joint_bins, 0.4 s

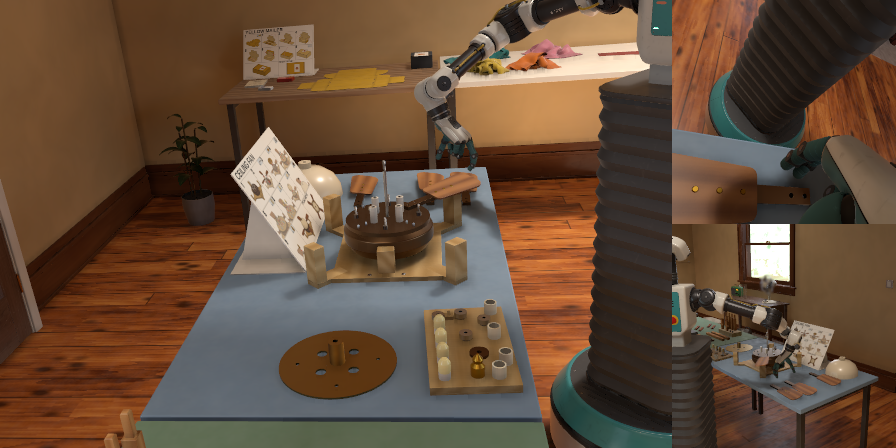R joints -25 75 86 101 -77 -120, 211 -555 866, 3 -19 -98, -30 93 -19, 93, tips 15 -7 124, 24 100 125, 6 101 125, -10 40 66, -21 39 59. Torso joints 441. Base. Camera 1677 866 1524, -54 -75 -38, -79 61 -9

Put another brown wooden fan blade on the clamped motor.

128 114 121 102 99 54 247 128 128 128 128 128 128 128 128 128 128 128 128 128 128 128 128 128 128 128
